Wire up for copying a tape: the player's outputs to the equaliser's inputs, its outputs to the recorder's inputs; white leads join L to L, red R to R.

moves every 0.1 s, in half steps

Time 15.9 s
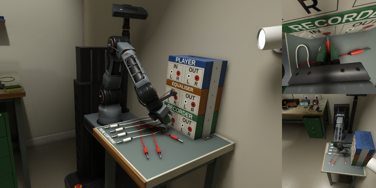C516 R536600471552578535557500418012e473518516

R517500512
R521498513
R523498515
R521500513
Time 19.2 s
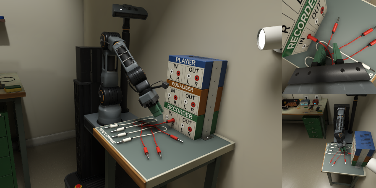C516 R525588463554581478464500407024e459513540

R468492483501558502500
R466492481501554502500
R462494479501552502500
R458496478503550500500
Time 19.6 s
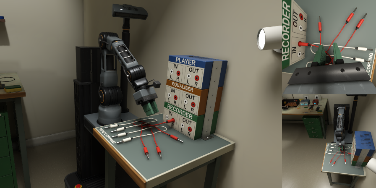C516 R517587459541582460430500428024e456514545

R454496479503550500500
R450496477501552502500
R446496475500552500500
R443498475502554499500
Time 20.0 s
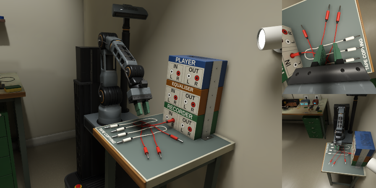C516 R506586454523582448409500459024e454514548

R442500478503556500500
R447502479501556502500
R455504483500556500500
R461506488500558500500
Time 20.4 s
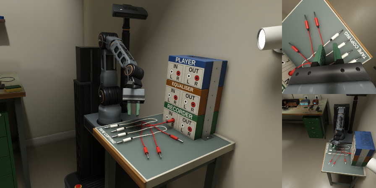C516 R495586450501583444400500499024e455514547

R467510491500560500500
R472512495500560500500
R480514501500562500500
R489518506500564500500
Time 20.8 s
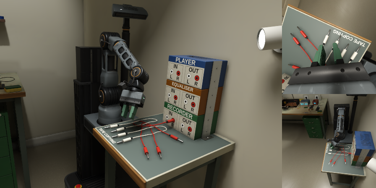C516 R490589449475583450410500544024e459513540

R495522509500564500500
R495524509498564501500
R495526509498560501500
R495528509500552500500
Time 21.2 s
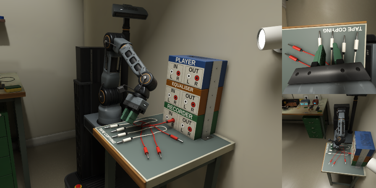C516 R489594451455582465438500579024e466514531

R494528505499538498500
R493524501500522500500
R493516501500510500500
R497508500
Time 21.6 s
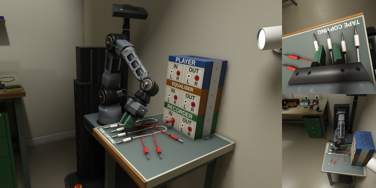C516 R488599452450582472451500587024e469515525

hold
R500500500
hold
hold
